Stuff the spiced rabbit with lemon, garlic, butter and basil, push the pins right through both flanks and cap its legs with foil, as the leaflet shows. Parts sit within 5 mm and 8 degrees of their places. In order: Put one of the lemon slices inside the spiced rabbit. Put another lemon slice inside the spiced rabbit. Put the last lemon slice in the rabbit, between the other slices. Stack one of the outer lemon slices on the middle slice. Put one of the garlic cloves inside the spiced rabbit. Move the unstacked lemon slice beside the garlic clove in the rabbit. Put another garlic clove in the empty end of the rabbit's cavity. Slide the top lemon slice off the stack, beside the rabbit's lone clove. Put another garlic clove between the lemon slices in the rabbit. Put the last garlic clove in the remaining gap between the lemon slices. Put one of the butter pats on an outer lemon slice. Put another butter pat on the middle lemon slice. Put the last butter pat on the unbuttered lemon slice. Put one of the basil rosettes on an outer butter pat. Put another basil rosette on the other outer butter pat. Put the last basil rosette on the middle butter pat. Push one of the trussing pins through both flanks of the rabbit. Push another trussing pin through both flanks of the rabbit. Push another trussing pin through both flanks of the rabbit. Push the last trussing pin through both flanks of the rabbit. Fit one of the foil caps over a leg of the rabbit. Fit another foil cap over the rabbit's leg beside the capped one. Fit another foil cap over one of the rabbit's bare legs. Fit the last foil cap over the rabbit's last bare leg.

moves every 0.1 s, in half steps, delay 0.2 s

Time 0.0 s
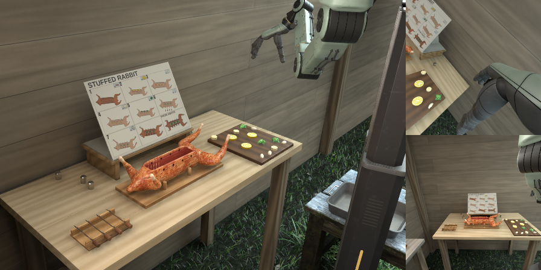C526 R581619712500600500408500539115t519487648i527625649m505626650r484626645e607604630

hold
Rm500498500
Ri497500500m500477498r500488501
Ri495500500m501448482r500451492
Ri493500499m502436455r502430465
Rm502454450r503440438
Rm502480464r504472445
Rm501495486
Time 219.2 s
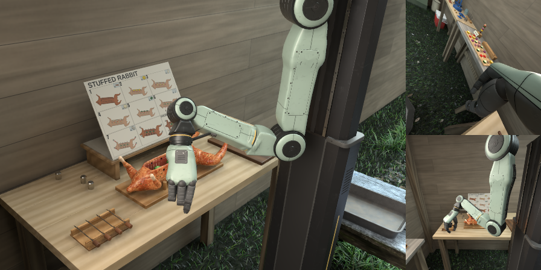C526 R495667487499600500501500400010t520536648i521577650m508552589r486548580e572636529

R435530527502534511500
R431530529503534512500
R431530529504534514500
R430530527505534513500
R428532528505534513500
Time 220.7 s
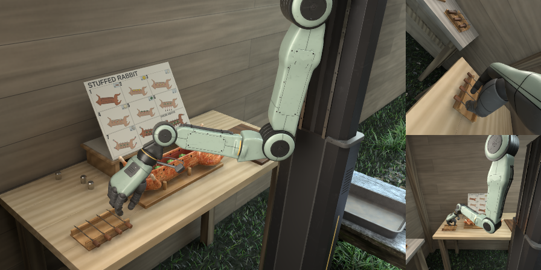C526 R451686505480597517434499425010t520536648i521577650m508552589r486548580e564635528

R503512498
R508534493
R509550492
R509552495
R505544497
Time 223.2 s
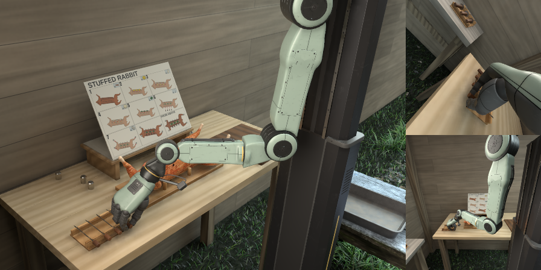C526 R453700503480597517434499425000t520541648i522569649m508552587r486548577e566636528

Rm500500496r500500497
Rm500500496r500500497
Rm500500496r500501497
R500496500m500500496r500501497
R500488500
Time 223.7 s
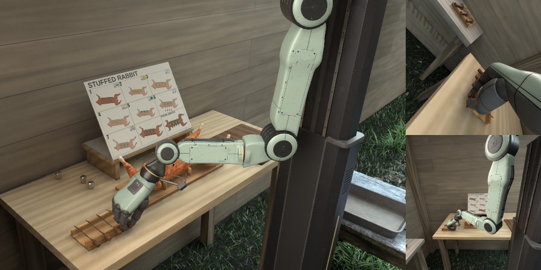C526 R453700503480597517434499425000t520542648i522569649m508553581r486549572e566636528

R501476502m500500497r500501497
R502462503
R512446512m500501498r500501498
R526430524499500498500
R541426538r500502499
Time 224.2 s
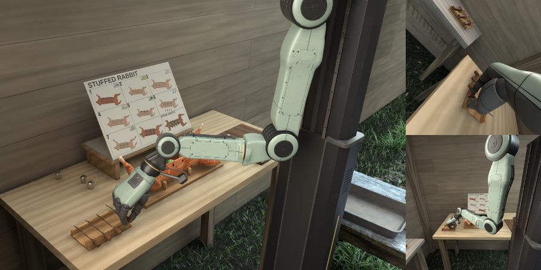C526 R454692504480596517434499425000t519542648i522569649m508553577r486550568e568636529

R553430550
R559438556
R563446560
R568458564
R573468568
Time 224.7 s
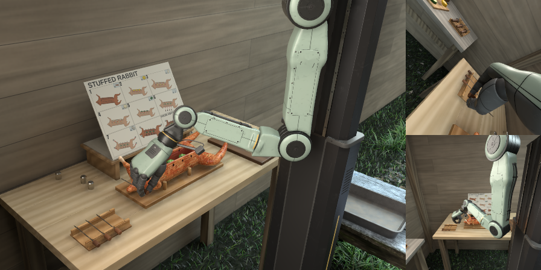C526 R468673518480597516434498425001t519542648i522569649m508554576r486552567e580635528

R576480569
R575490567
R573500564
R571510561
R566516556
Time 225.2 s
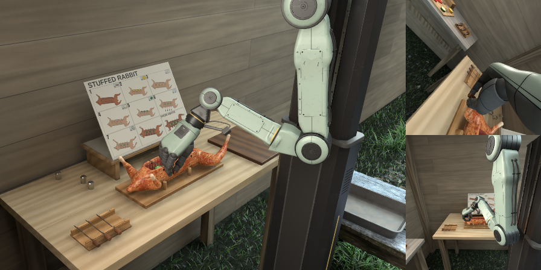C526 R489668536479597516434498425001t519542648i522569649m508554576r486552567e592633519

R562520554
R562524554
R562528554
R558532554
R556534555
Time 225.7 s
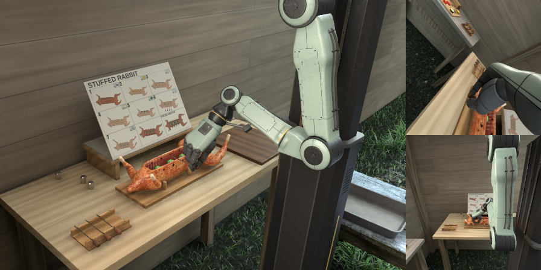C526 R506673551479597516434498425001t519542648i522569649m508554576r486552567e592631507

R556536560
R553538562
R541534554t503511497
R527524542
R513512522
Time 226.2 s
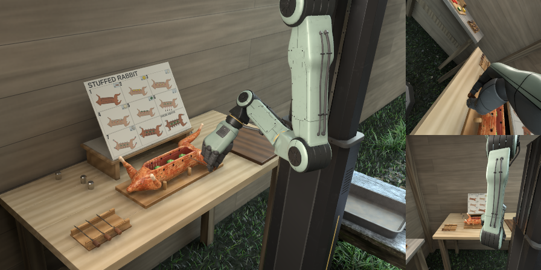C526 R520683567479597516434498425001t520542648i522569649m508554576r486552567e581632505

R504504507
hold
hold
R495502503503500501500
R491504508504502502500
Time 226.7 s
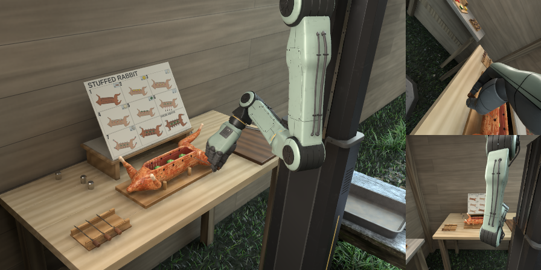C526 R522684570480597516434499425001t520542648i522569649m508554576r486552567e580633507

R488502512
R487500510501500502500
R491500505
hold
hold
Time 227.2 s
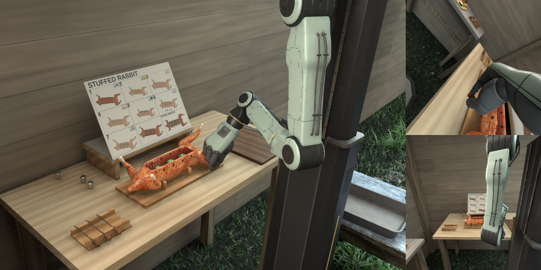C526 R519685572479596518434500425001t520542648i522569649m508554576r486552567e580633508

hold
R487500513
R471500526
R462500534
R462500534
R470500527
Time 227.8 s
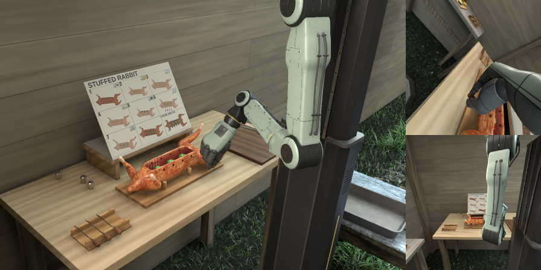C526 R515685575479596518434500425001t520542648i522569649m508554576r486552567e578635515

R477500520
R483498515
R487498513
R491500508
hold
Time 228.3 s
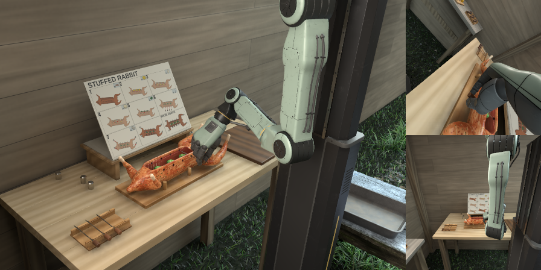C526 R508685582479596518434500425001t520542648i522569649m508554576r486552567e575635522

hold
hold
R490500511
R478500522
R478500522
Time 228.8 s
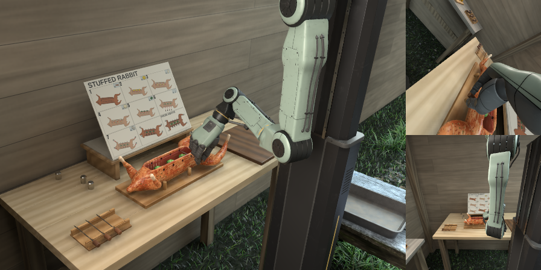C526 R507685583479596518434500425001t520542648i522569649m508554576r486552567e574636524

R482500517
R486500511
R489500509t500508498i501493498
R493500504t500503499i500498499
Rt500499500i500501500
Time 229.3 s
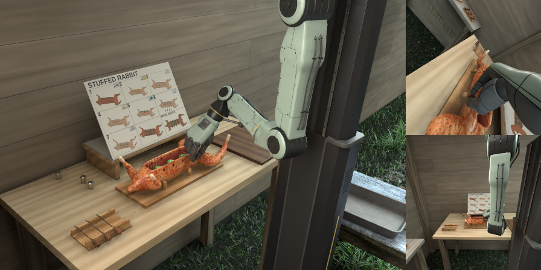C526 R502685588479596518434500425001t520542648i522569649m508554576r486552567e571636529

hold
Rt501499500
Ri500501500
Rt500497500i499503500
Rt500497500
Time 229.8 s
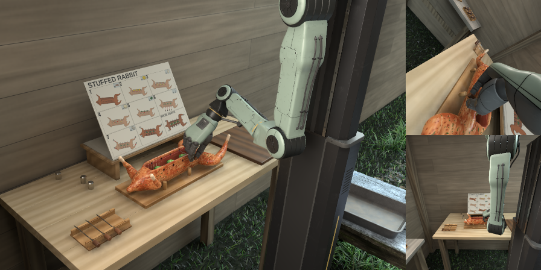C526 R501685588479596518434500425003t520540648i522571650m508554576r486552567e571636529

Rt500498500m500500501r500499501
Rt500499500i500502500m500498504r500498505
Ri500502500m500499509r500497508
Rm500500506r500497508
Rt499499500m500500504r500499506
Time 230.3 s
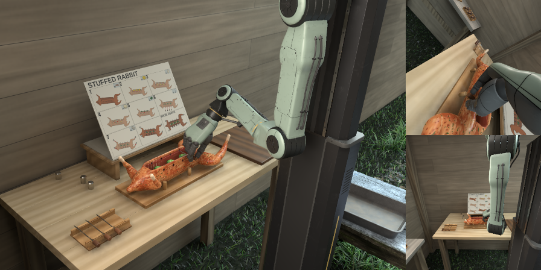C526 R501685588479596518434500425007t520537648i521575650m508552579r486550570e571636529

Rm500500503r500500504
Rr500500503
R500496500m500500503
R502480499i500501500m500500503
R503462494t500499500
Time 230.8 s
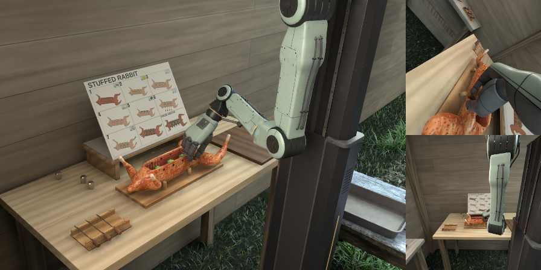C526 R501685588479596518434500425008t519536648i521576650m508552586r486548579e571636529

R494460471500498500500m500500502
R483466443499494498500
R469482421499492498500
R458496406497492499500
R455504401498492501500
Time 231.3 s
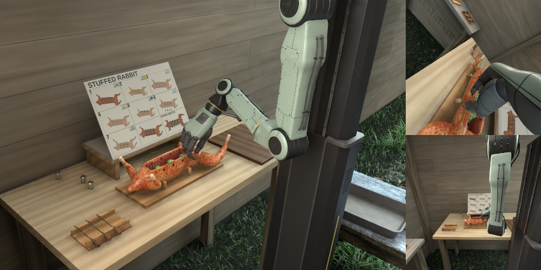C526 R499676579479596518436500423010t519535648i521577650m508552589r486548580e574636525

R454508402498492501500
R452508403
R450508404497496502500
R450508407
R447510410498500504500
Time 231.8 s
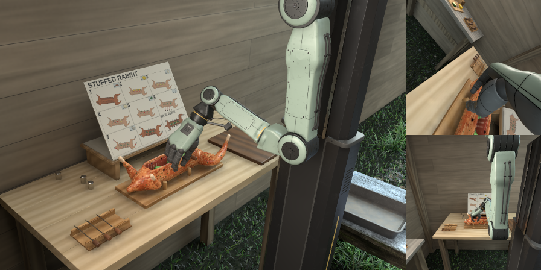C526 R486678552480597516440501420010t519535648i521577650m508552589r486548580e581635522

R445510411
R442512414499504503500
R438512416500506504500
R434514416498506504500
R430516416498506504500
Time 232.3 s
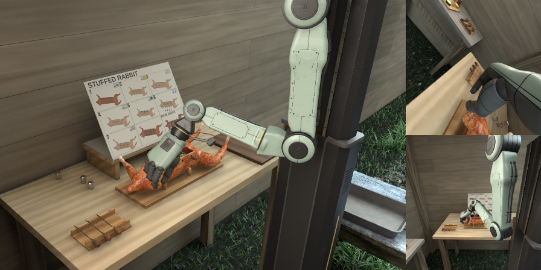C526 R471680528480596517439501421010t519535648i521577650m508552589r486548580e580635527

R430516416499506503500
R430516421497504502500
R433516426496504500500
R445512438
R459508454
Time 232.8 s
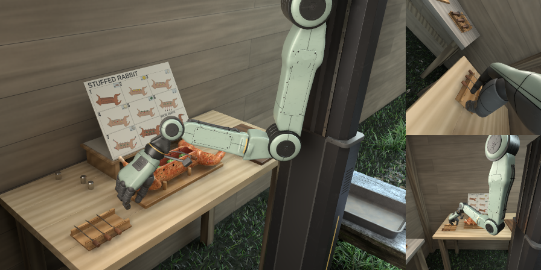C526 R452685506480596518435501424010t519535648i521577650m508552589r486548580e563635528

R476506475
hold
hold
hold
R504522495497502499500
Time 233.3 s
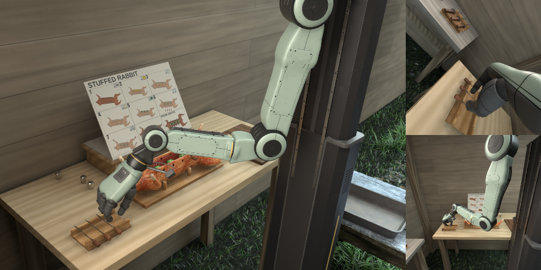C526 R445687497480596517434500425010t519535648i521577650m508552589r486548580e557635527

R508546490
R507552491500502500500
R504546495
R503536498
R503526501
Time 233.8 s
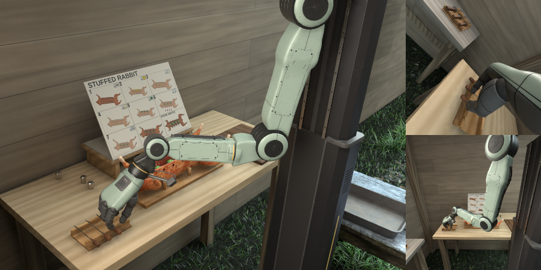C526 R446696496481597517433500426010t519535648i521577650m508552589r486548580e558635527

R500512500
R500504500
hold
hold
hold
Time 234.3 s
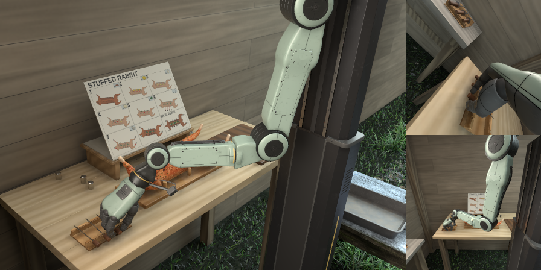C526 R446700496481597517433499426010t519535648i521577650m508552589r486548580e558635527

Rt500501500
Rt500504500i500497500
hold
Rt500504500i500497500
Rt500503500i500496500
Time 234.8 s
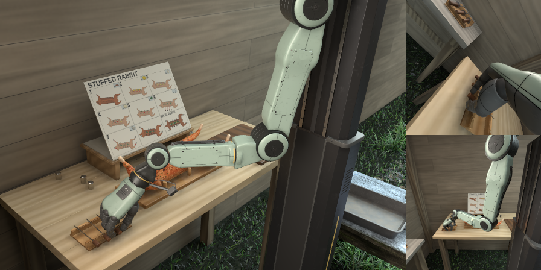C526 R446700496481597517433499426007t519538648i521576650m508552589r486548580e558635527

Rt500503500
Rt500499500i500496500
Ri500496500
Rt500501500i500501500
Rt501507499i501497499m500500499r500500499
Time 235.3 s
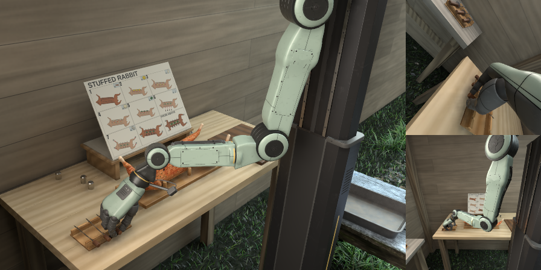C526 R446700496481597517433499426003t519540649i521571650m508552589r486548580e558635527

Rt501512497i501493497m500500496r500500496
Rt501513496i502489496
Rm500500496r500500496
Ri502489497m500500496r500500497
Rm500500496r500500497
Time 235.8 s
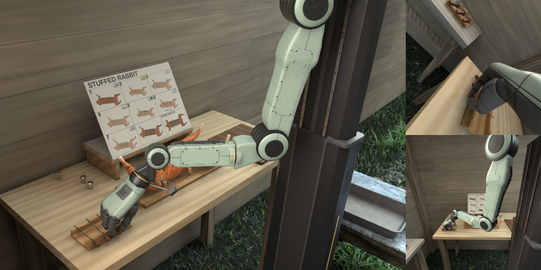C526 R446700496481597517433499426000t520542648i522570649m508552586r486548576e558635527

Rm500500496r500501497
Rm500500496r500501497
R500498500
R500490500m500500497r500501497
R500480500
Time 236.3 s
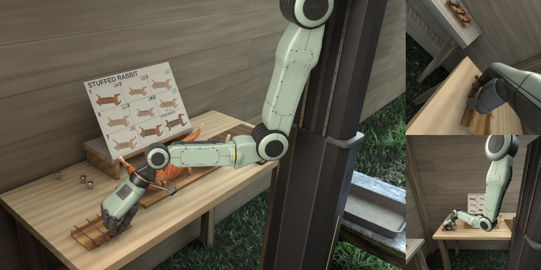C526 R446700496481597517433499426000t520542648i522569650m508552579r486549571e558635527

R505466504m500501498r500501498
R512452512
R529438529m500501499r500501499
R545430545500502500500
R560434558
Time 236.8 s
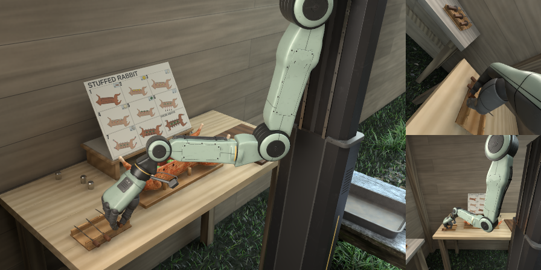C526 R448691497480597517433499426000t519542648i522570650m508553577r486551568e562635528

R566442565
R570452568
R571458569
R573466573
R577476575
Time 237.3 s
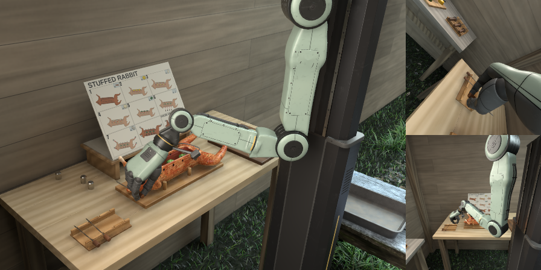C526 R466674514480597516433498426000t519542648i522570650m508554576r486551568e580635528

R578488573t503511497
R575498567
R570508563
R566516561
R564522557503498498500
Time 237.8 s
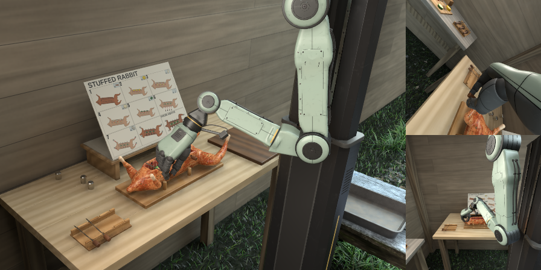C526 R486670534479597516433498426000t520542648i522569650m508554576r486551568e594633519

R562530554
R559534553
R558536554501500497500
R555538554
R549536552
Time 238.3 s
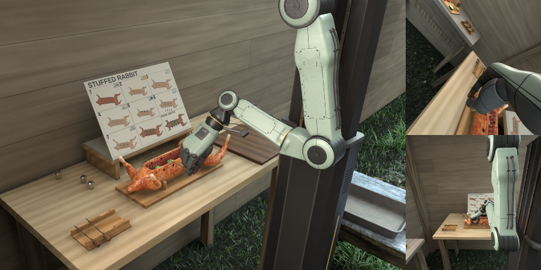C526 R503677549479596516434498425000t520542648i522569650m508554576r486551568e593631507

R541530546
R529522534501498497500
R515510517
hold
hold
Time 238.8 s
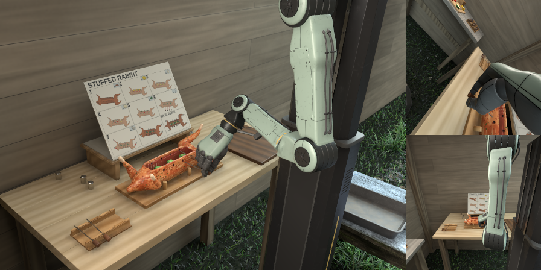C526 R514684560479597516434498425000t520542648i522569650m508554576r486551568e586632504

R493502504502502499500
R489504509503502501500
R487502513
R487500513
hold
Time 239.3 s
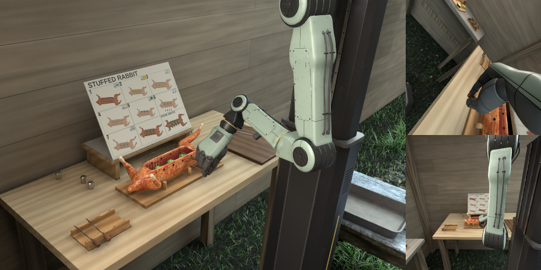C526 R513685562480596517434500425000t520542648i522569650m508554576r486551568e586632506

hold
hold
hold
R485500514
R470500527
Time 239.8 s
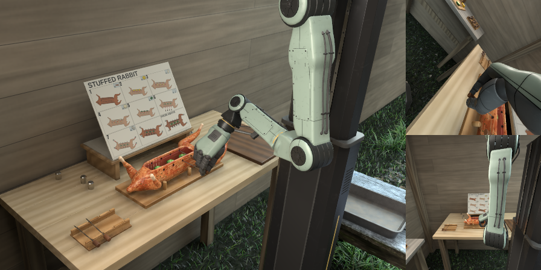C526 R512685563480596517434500425000t520542648i522569650m508554576r486551568e585632507

R461500532
R461500532
R470498527
R477498520
R483500515
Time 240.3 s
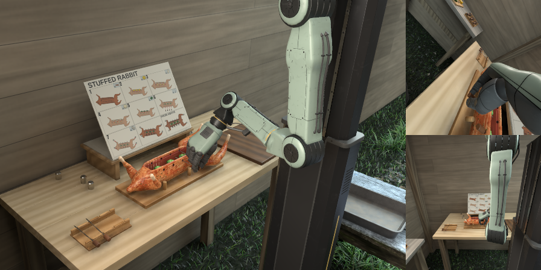C526 R503685570480596517434500425000t520542648i522569650m508554576r486551568e580635517

R485500514
hold
hold
hold
hold
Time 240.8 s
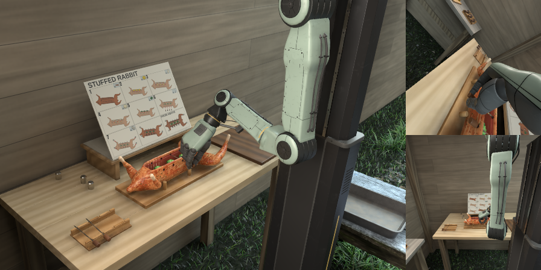C526 R499685574480596517434500425000t520542648i522569650m508554576r486551568e577635521

hold
R488500512
R477500523
R477500523
R481502518
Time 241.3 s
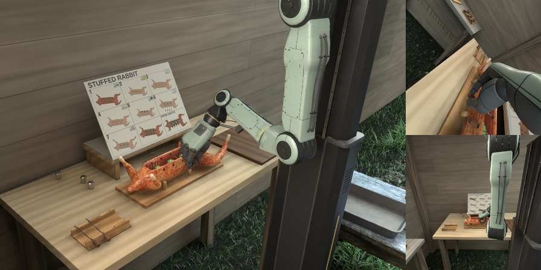C526 R498685575480596517434499425000t520542648i522569650m508554576r486551568e575636523

R485500514
R489498509t502509497i501492497
R494500506t500503499i500497499
Rt500499500i500501500
hold
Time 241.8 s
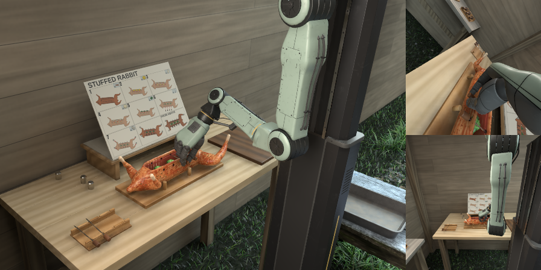C526 R493685579480596517434500425001t520542648i522570650m508554576r486551568e572636527

Rt500499500i500501500
Ri500501500
Rt500497500i499503500
Rt501496500i500503500
Rt500497500m500500502r500499502
Ri500502500m500499506r500498506
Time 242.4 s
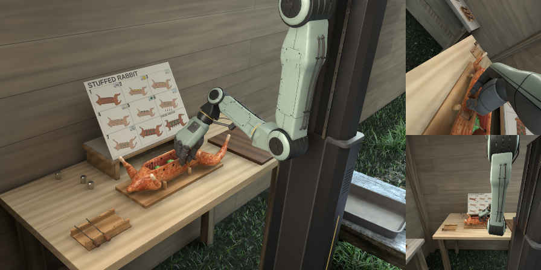C526 R493685580480596517434499425006t520539648i522573650m508554576r486551568e573636527

Ri499502500m500499505r500499506
Rm500499508r500499507
Rm500500506r500499506
Rm499500506r500499505
hold
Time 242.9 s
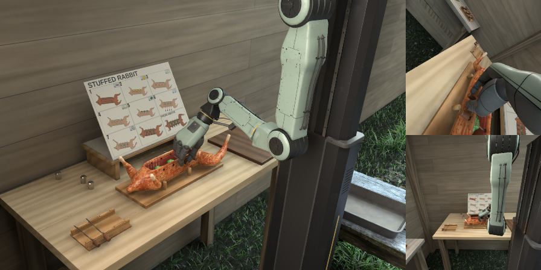C526 R493685580480596517434499425009t520537648i521576650m508552584r486549576e573636527

R500496500m500500503
R502480499
R502462492500498500500t500499500
R498458469500496500500
R489464442500492500500
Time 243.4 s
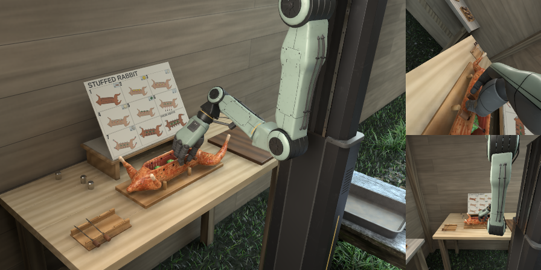C526 R493682579480596517434499425009t520536648i521576650m508552590r486549579e573636527

R477480418500488500500
R467494405500488500500
R462502400498488501500
R458506402498488501500
R455508404497488499500
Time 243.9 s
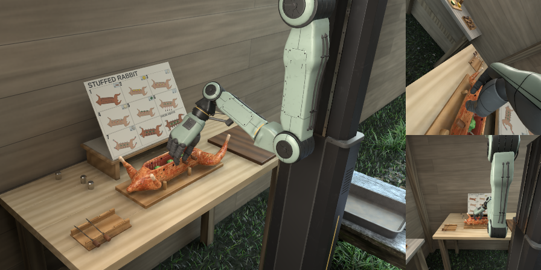C526 R488676560479596517441501420010t520536648i521576650m508552590r486549579e579635523

R452510403496490500500
R449510405
R445512407
R440514410499504503500
R436514412499508503500
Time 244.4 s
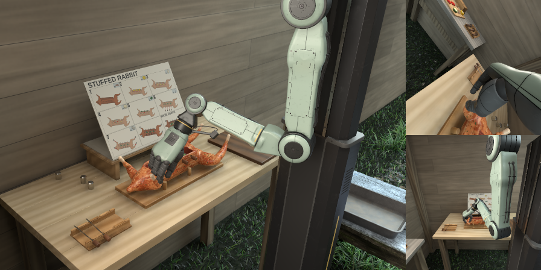C526 R474678533479597514447501415010t520536648i521576650m508552590r486549579e578635527

R436514415497510502500
R431514418497510502500
R429516419498510504500
R427516420499512503500
R427516424498510501500
